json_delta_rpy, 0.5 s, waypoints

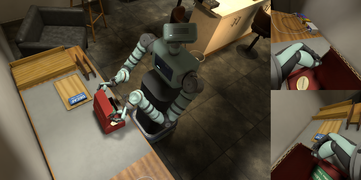R 559 -98 174, 80 42 -42, 31 -90 -31, 0, tips 8 31 103, 17 41 104, 1 47 107. L 567 99 174, 78 -46 -42, -36 -88 29, 3, tips 13 -30 105, 18 -44 106, 0 -47 107. Base. Camera 821 569 1210, -39 -45 -81, -83 56 9

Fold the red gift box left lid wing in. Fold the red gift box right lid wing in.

{"right": {"position": {"x": -24.4, "y": 8.4, "z": -29.8}, "rotation": {"roll": -2.3, "pitch": -10.9, "yaw": 3.3}, "thumb": {"thumb_x": 6.6, "thumb_y": 23.0, "thumb_z": -10.1}, "index": {"index_x": -1.1, "index_y": -14.0, "index_z": -7.7}, "middle": {"middle_x": 3.8, "middle_y": -15.0, "middle_z": -7.2}}, "left": {"position": {"x": -25.7, "y": -6.5, "z": -29.3}, "rotation": {"roll": 1.3, "pitch": -11.3, "yaw": -3.5}, "grip": 0.00, "thumb": {"thumb_x": 3.1, "thumb_y": -28.9, "thumb_z": -13.5}, "index": {"index_x": -2.2, "index_y": 20.0, "index_z": -9.3}, "middle": {"middle_x": 4.0, "middle_y": 14.9, "middle_z": -7.4}}, "base": {"forward": 0.1, "left": 0.0, "turn_left": 0.0}}
